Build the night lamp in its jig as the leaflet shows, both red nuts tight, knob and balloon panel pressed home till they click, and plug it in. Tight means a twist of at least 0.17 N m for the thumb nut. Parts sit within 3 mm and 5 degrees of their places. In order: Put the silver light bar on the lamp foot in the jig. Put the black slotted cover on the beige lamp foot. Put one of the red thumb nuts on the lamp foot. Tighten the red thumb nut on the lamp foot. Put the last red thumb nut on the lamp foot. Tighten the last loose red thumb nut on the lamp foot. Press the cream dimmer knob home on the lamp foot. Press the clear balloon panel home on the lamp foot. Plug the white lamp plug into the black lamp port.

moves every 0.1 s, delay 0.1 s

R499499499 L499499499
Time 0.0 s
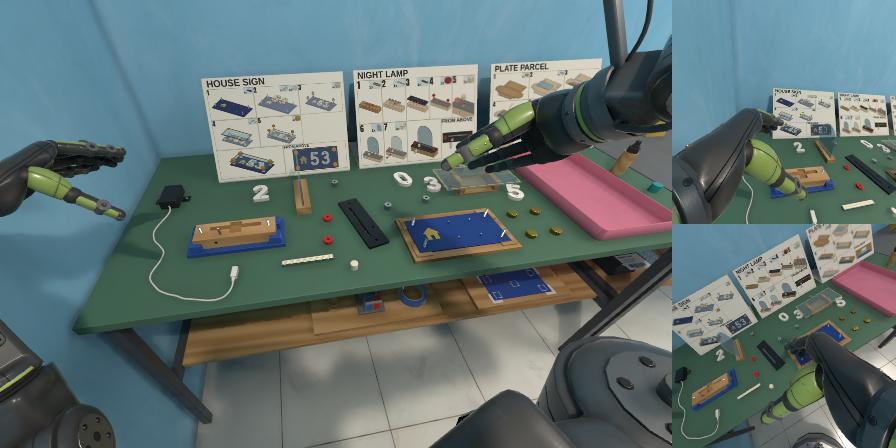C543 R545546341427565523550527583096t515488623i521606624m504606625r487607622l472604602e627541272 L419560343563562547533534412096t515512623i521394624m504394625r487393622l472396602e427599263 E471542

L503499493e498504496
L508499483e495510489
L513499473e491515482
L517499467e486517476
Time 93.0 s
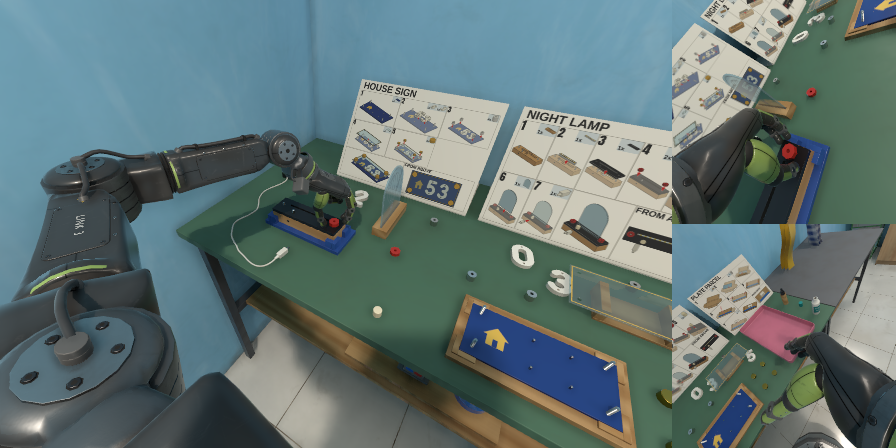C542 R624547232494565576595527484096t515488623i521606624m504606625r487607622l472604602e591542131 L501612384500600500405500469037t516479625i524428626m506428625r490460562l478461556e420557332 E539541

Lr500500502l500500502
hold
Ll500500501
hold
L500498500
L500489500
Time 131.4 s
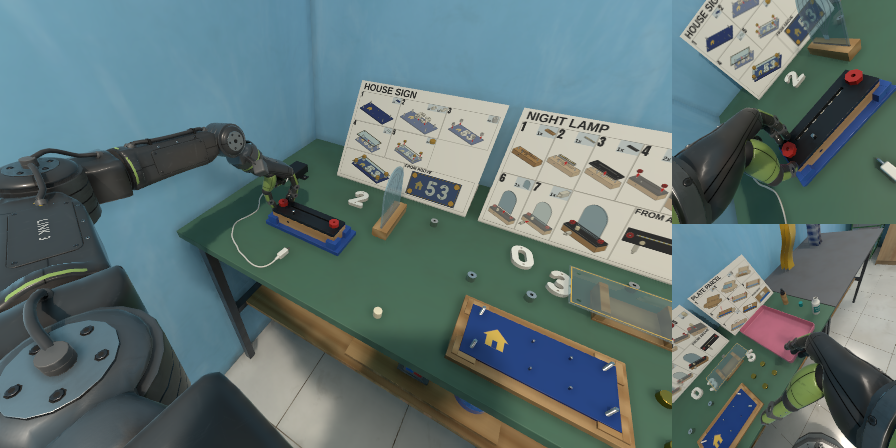C542 R624547232494565576595527484096t515488623i521606624m504606625r487607622l472604602e591542131 L466612404498600501432499427036t515479624i524428625m506428625r490460566l479461559e411554324 E539541

L500499500500465500500
L500500500500462500500
Re499500500 L501500501501459500500e511498510
L501500501500456500500
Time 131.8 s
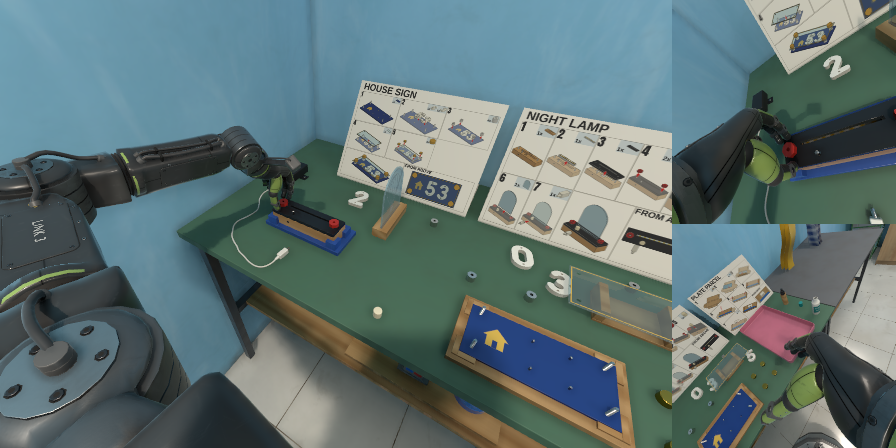C542 R624547232494565576595527484096t515488623i521606624m504606625r487607622l472604602e591542131 L466612404499600500480500402036t515479624i524428625m506428625r490460566l479461559e410554324 E539541

L501498501500452500500
Re500500500 L501500500500450500500e534497524
L501500501500449500500
L500500501499448501500
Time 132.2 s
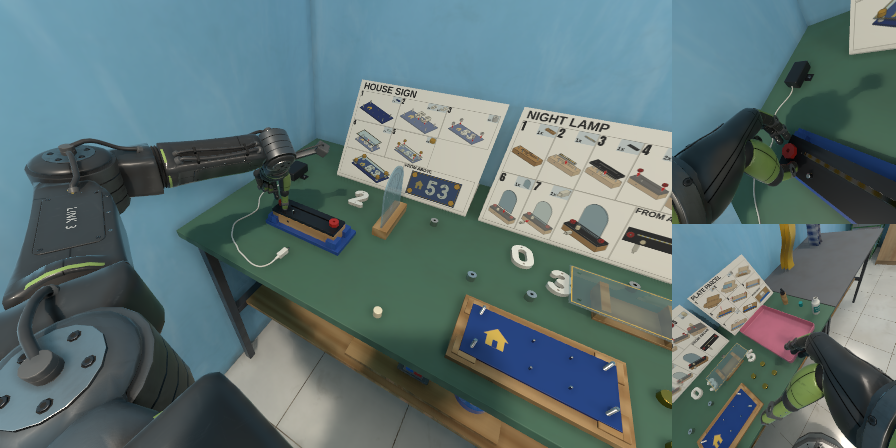C542 R624547232494565576595527484096t515488623i521606624m504606625r487607622l472604602e591541131 L467612404500600501548501412036t515479624i524428625m506428625r490460566l479461559e421552332 E539541

L500501500499448501500
L501501499499451500500t500499500e545502519
L501500498499458500500t500494499i500502500m500502499r500500499
L500499499499469500500t500499500i500499500m500501500r500500501
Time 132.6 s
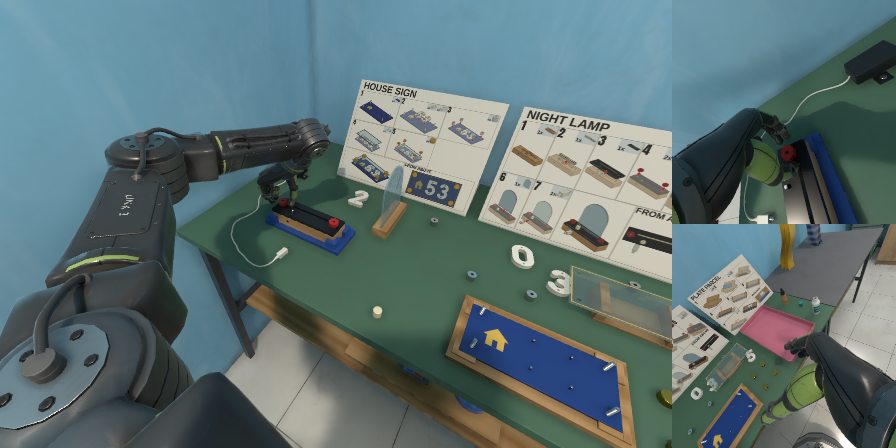C542 R624547232494565576595527484096t515488623i521606624m504606625r487607622l472604602e591541131 L466612404500600502596501471036t515478624i524428625m506428625r490460566l479461559e439553341 E539541

L500500499499485500500t500495499i500502500m500503500r500500499
Lt500501500i500499500m500499500r500500501
Lt500495500i500503500m500502500r500500499
L500499500500500500500t500501500i500499500m500500501r500500501
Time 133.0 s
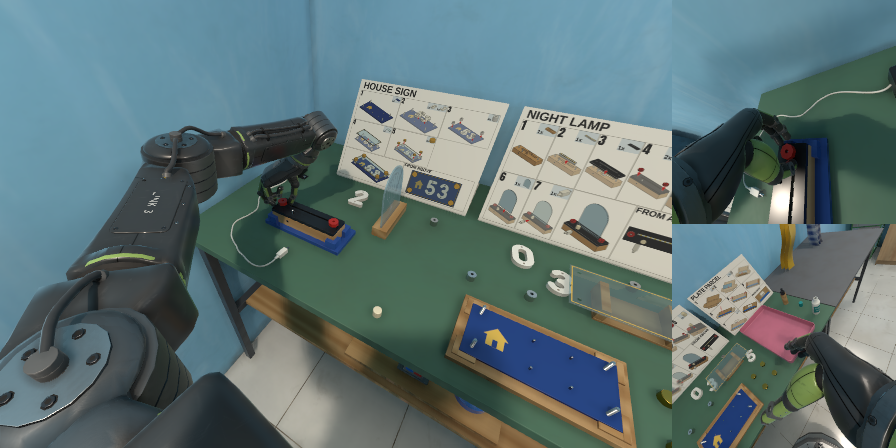C542 R624547232494565576595527484096t515488623i521606624m504606625r487607622l472604602e591541131 L466612404499600501600501499031t515475624i524429625m506429625r490460566l479461559e446554343 E539541

L500499500t500496500i500503500m500503500r500500499l500500499
Li500504500m500505500r500500501l500500501
Lm500505500
Lt500503500i500504500m500505500
Li500504500m500505500
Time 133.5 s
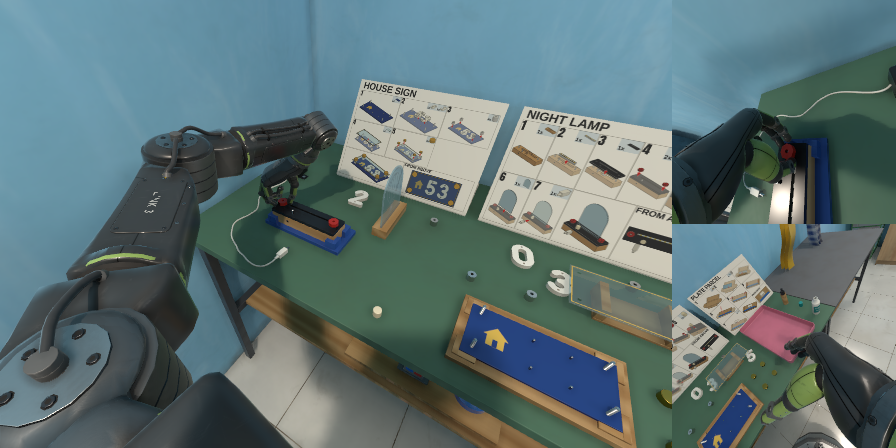C542 R624547232494565576595527484096t515488623i521606624m504606625r487607622l472604602e591541131 L466612404499600501600501499024t515472624i524433625m506434625r490460566l478461560e446554344 E539541

L500499500500499500500i500504500m500505500
L500499500500500500500i500504500m500505500
Li500504500m500500499
Li500504500m500499499
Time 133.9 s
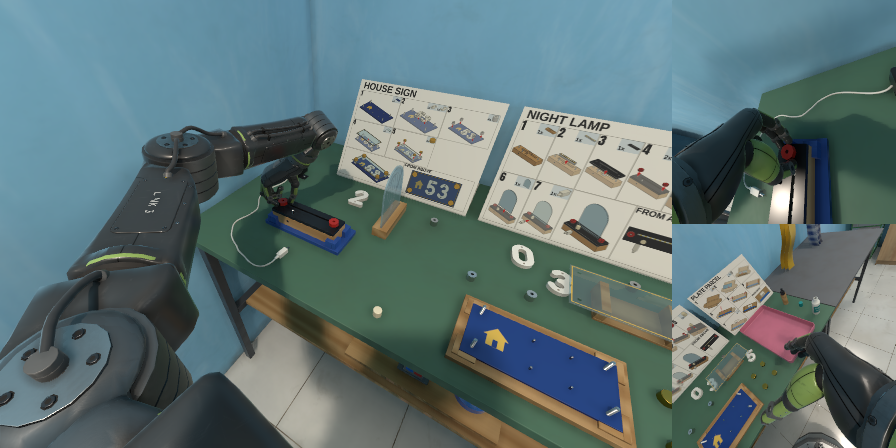C542 R624547232494565576595527484096t515488623i521606624m504606625r487607622l472604602e591541131 L466612404499600501600501499022t515475624i524437625m506439626r490460567l478461560e447554344 E539541

L501499500500504500500i500501500m500501500
L500499500500515500500t500496500i499501500m500504500r500500499l501500499
L500499500500528500500t501491498i499504498m500506498r500500497l501500497
L500499499500541500500t501487497i499506498m500507497e464494489
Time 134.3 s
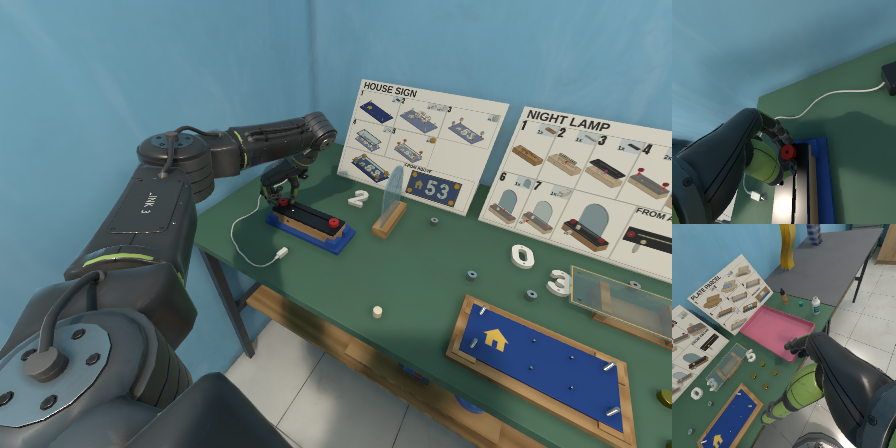C542 R624547232494565576595527484096t515488623i521606624m504606625r487607622l472604602e591541131 L466612404499600501599501489021t515475624i524439626m506439625r490460567l479461560e444554343 E539541

Re502502501 L500498500500548500500t500492498i500504498m500505498r500500497
L500498500500551500500r500500497l501500497
L500498499501551500500t499491498i499504499m500505498r500500497
L500498499501551500500t499490498i499505499m500506498r500500497
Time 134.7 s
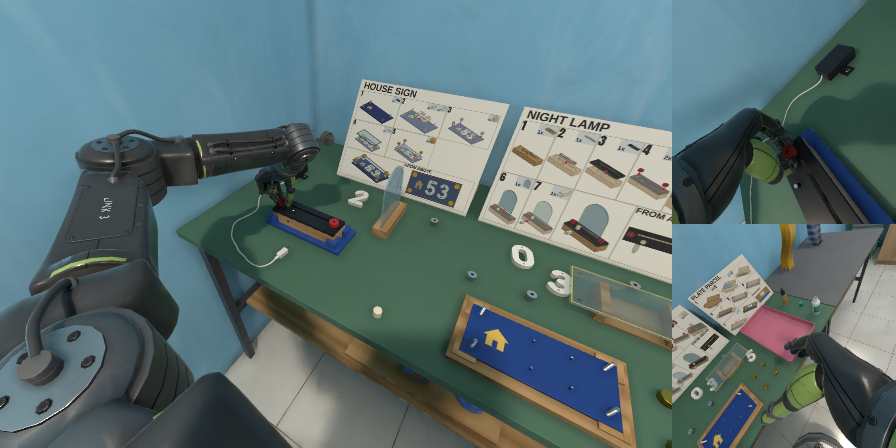C542 R624547232494565576595527485096t515488623i521606624m504606625r487607622l472604602e591542131 L466612404499600500569501428018t516473624i524440625m506441625r490460563l479461557e427552336 E539541

L500498500500550500500t499489497i499506498m499507497r500500497l500500498
L500498500500548500500l500500498
L500498500500545499500r500499497l500500498
L499498500499540499500m500507497l500499498
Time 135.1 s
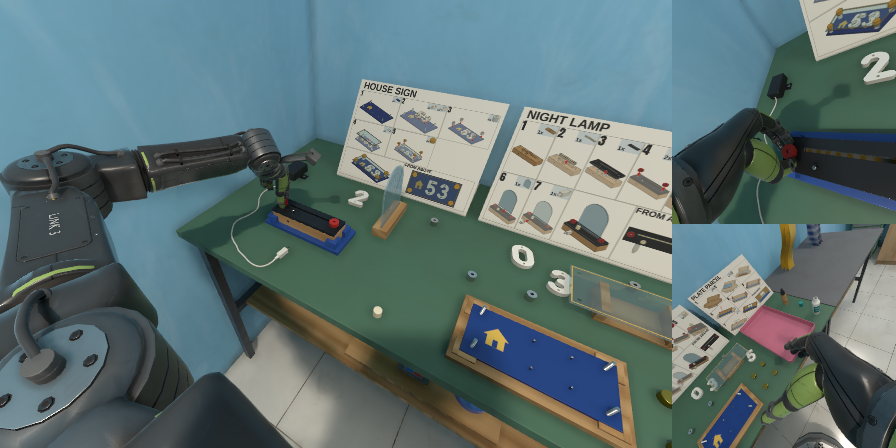C542 R624547232494565576595527485096t515488623i521606624m504606625r487607622l472604602e592542131 L467612404498600501500501400017t516472624i524439625m506441625r490460559l479461554e413553326 E539541

L499498500500536500500
L499498500500535500500
L499498500499534500500r499499499l500499499
L499499500499534500500
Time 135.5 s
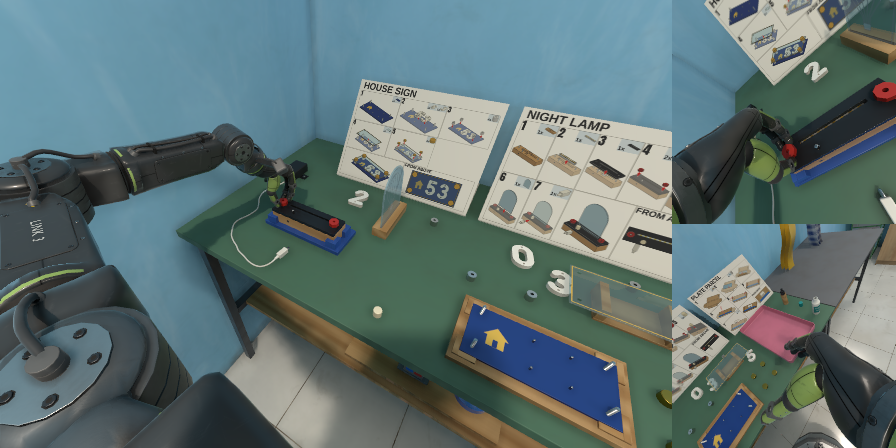C542 R624547232494565576595527484096t515488623i521606624m504606625r487607622l472604602e591542131 L467612404498600501445500417017t516472624i524439625m506441625r490459557l479460552e410553323 E539541

L499499500499535499500e512499512
L499499500499538499500t498490497r500499499l500499499
L500499500499541500500
L500499500499539500500e533502522
